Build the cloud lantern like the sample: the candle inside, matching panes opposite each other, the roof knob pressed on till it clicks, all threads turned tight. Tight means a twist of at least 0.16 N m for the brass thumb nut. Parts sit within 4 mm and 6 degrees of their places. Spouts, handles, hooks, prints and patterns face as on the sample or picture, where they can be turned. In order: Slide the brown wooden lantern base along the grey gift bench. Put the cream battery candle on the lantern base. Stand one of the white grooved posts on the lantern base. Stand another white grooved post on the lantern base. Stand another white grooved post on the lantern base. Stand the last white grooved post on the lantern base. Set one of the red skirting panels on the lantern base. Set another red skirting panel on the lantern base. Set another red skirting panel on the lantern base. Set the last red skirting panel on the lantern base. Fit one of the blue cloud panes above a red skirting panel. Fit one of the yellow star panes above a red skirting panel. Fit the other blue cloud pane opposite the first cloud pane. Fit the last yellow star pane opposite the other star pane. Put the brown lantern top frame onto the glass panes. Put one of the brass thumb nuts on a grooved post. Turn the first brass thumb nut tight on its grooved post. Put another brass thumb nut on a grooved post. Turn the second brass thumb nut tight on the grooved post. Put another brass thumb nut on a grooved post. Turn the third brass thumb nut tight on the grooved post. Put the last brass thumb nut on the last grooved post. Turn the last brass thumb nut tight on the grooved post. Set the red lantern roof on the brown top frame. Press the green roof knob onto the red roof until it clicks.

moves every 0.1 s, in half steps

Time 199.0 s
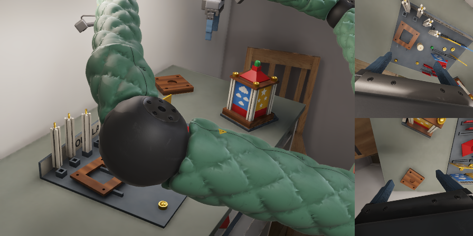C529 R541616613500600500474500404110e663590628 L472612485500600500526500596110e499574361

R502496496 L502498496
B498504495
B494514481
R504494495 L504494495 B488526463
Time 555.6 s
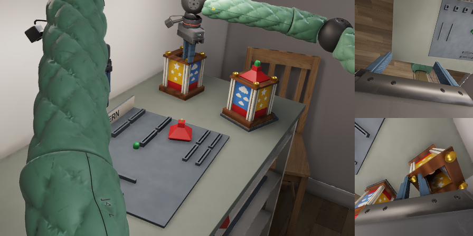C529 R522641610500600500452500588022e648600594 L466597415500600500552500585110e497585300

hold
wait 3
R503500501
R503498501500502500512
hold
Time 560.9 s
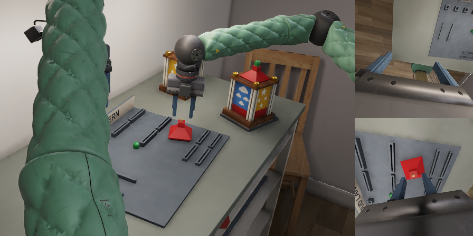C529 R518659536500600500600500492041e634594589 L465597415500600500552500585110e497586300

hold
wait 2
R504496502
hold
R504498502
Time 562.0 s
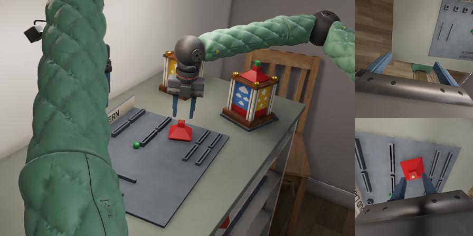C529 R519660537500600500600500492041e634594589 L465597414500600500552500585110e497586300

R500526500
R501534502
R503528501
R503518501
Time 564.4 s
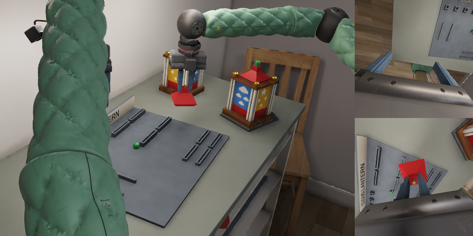C529 R519643555500600499598500521021e641591591 L466597415500600500552500585110e497585300

R503440594502474499500
R505446593501472502500
R506450595501472502500e502494499
R505456596500474500500
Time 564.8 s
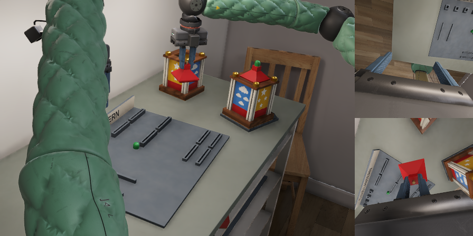C529 R519632576500600500591500541021e645589591 L465597415500600500552500585110e497586300

R504458599500474500500
R505460600501472502500
R505464600503472501500
R505468603503472501500
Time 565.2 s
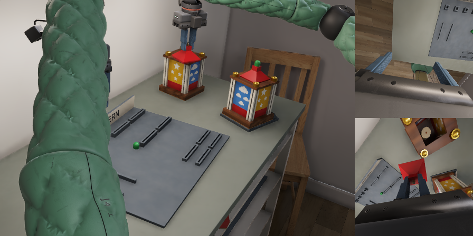C529 R520624598500600499581501558021e645589591 L465597415500600500552500585110e497586300

R505472603500472500500
R506484598500472500500e466502492
R504498592503474501500e466506492
R503514573503478501500e467512494
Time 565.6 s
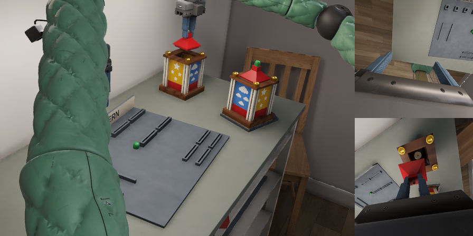C529 R520621620500600499567501574021e642589590 L466597415500600500552500585110e497585300

R502526549503482501500
R501528523501490502500
R502520506500496500500
R503508498
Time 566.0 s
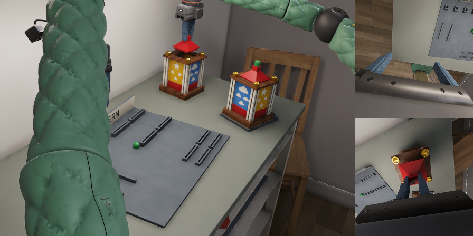C529 R520627627500600500560500580021e641591591 L466597415500600500552500585110e497585300

R502500496
hold
hold
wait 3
R502496496
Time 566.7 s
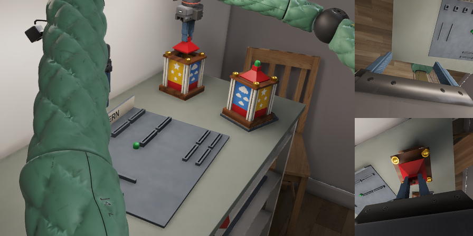C529 R520627627500600500560500580021e641591591 L466597415500600500552500585110e497585300

hold
hold
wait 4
R502500499
R502504499
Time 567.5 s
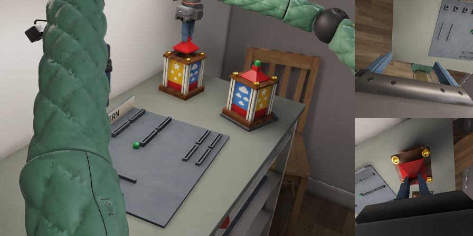C529 R520627626500600500560500580021e641592591 L466597415500600500552500585110e497585300

R502508499
R502508499
R502508499
R502508499
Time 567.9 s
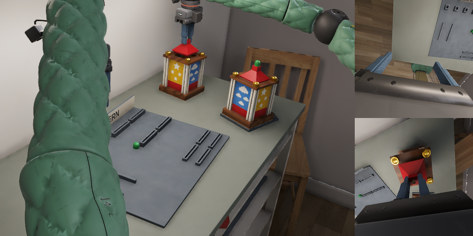C529 R520630626500600500560500580021e641593591 L466597415500600500552500585110e497585300

R502508499
R502508499
R503508498
R503508498
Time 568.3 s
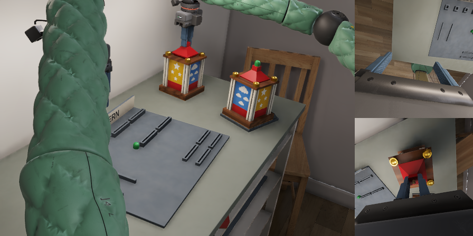C529 R520632626500600500560500580021e642594591 L466597415500600500552500585110e497585300

R502506499
R502508499
hold
hold
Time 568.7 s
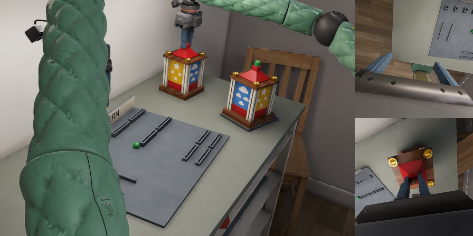C529 R520633626500600500560500580021e642594592 L466597415500600500552500585110e497585300

hold
R502498499
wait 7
R503496498500500500519
hold
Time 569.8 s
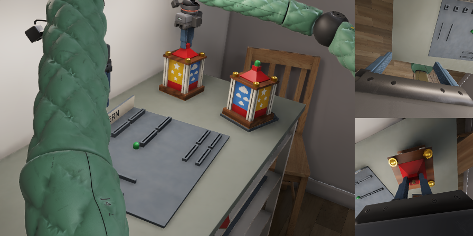C529 R520634626500600500560500580038e642594592 L466597415500600500552500585110e497585300

hold
R502496499
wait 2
R502490499
R502478499501502502500
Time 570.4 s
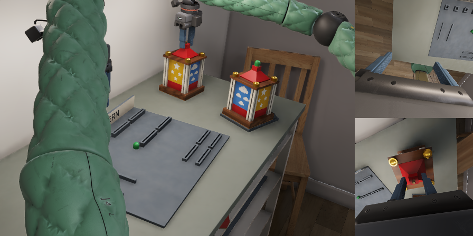C529 R520632626500600500561500580040e642594591 L466597415500600500552500585110e497585300

R503456493501506502500
R505434487500512500495
R507418471500520500500
R510420454500526500500
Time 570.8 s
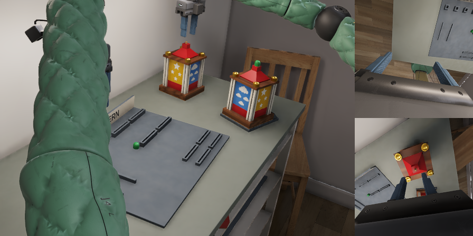C529 R521618622499600500569500572040e642589590 L466597415500600500552500585110e497585300

R512434432500530500500
R511456416500532500500
R504476403500530500500e494482494
R497494399499530498500
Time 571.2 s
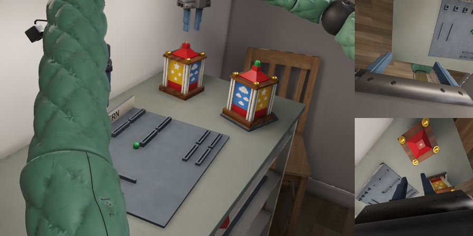C529 R522611603499600501584500554035e646584590 L466597415500600500552500585110e497585300

R490508396499530498500
R483522400497530499500
R474530401498532501500
R469532405498530501500
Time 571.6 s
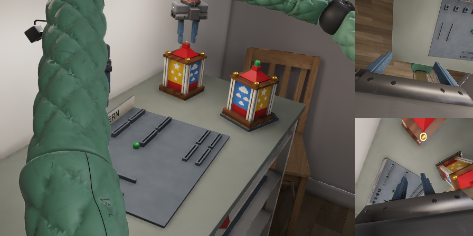C529 R517616582500600501594500533035e643584589 L465597415500600500552500585110e497585300

R466536407500530500500e449502486
R463538409500530500500e444498482
R464540415498530501500
R461544418498532501500
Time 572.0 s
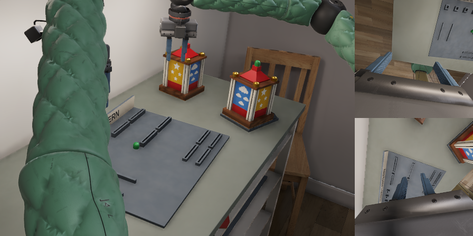C529 R509625562500600500600500510035e634583586 L465597414500600500552500585110e497586300

R461548420498530501500
R459548422500530500500
R459550422500530500500
R460552423498530501500
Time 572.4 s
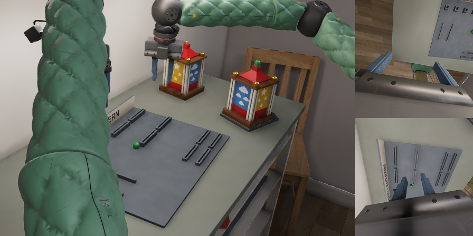C529 R499637545500600501599500487035e622585582 L465597415500600500552500585110e497585300

R461556425498530501500e432516471
R464554425498530501500
R466558424500530500500
R467562426500532500500
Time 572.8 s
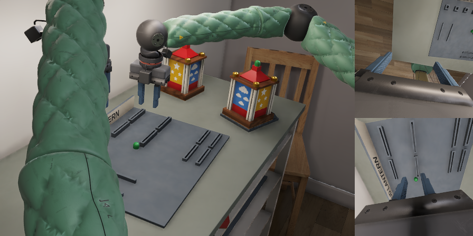C529 R490650528500600500593500464035e609587576 L465597414500600500552500585110e497585300

R471564433498530501500
R476570436498530501500
R484568451500524500500
R490558468501518502500
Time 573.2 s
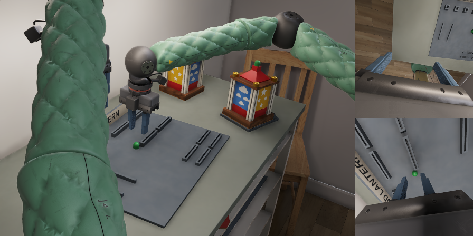C529 R485665516500600500584500446035e599593571 L465597415500600500552500585110e497585300

R498542482499512503500
R501526494
R503508501
hold
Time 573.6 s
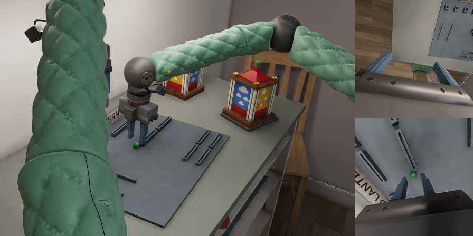C529 R484670514499600500582500443035e597596571 L466597415500600500552500585110e497585300

hold
hold
hold
R504498502
R505498504
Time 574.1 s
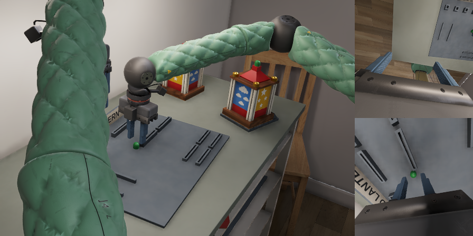C529 R484670514499600500582500443035e597596571 L465597414500600500552500585110e497585300

hold
R503496501
hold
hold
R503502501
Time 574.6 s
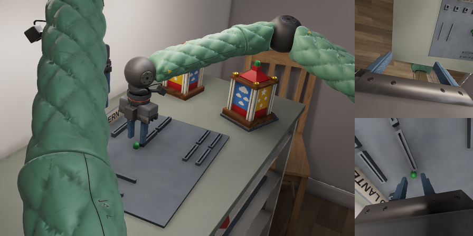C529 R485671514499600500582500443035e597596571 L465597414500600500552500585110e497585300

R503510501
R503518501
R503524501e482516491
R503522501
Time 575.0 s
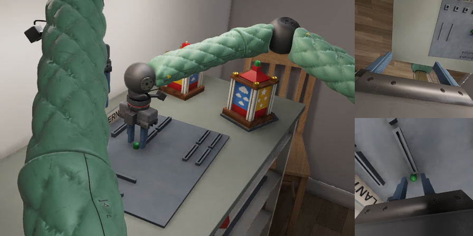C529 R485675514500600500582500443035e597597571 L465597415500600500552500585110e497585300

R503512501500500500500
R503504501
hold
R503496501500500500465
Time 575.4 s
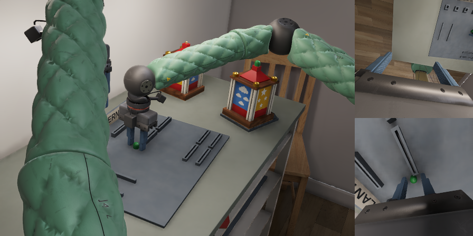C529 R485677514500600500582500443035e597598571 L465597415500600500552500585110e497585300

hold
hold
hold
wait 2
R503488501
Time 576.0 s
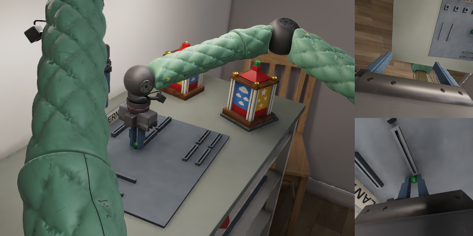C529 R485677514500600500582500443017e597598571 L465597415500600500552500585110e497585300

R503476501
R506456508
R508436519500498500500
R513424537500496500500
